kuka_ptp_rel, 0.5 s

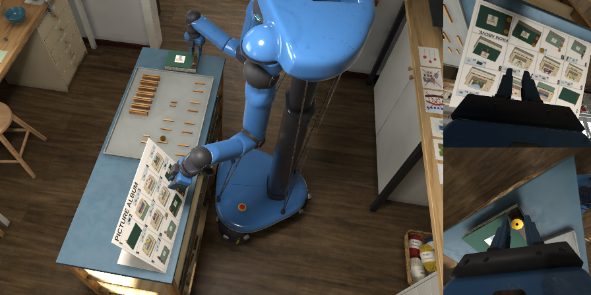R joints 35 1 102 0 -103 -100, 376 -419 56, 0 0 -100, -91 41 0, 31. L joints 49 -6 133 23 -106 -39, 371 422 210, 50 0 -87, 0 100 0, 22. Torso joints 802. Base. Camera 155 1089 1510, 3 -54 -84, -100 -6 1

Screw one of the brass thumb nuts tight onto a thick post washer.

R: PTP_REL {A1 0.36, A2 -0.40, A3 0.31, A4 0.06, A5 0.24, A6 -56.64}
R: GRIP(0.5)
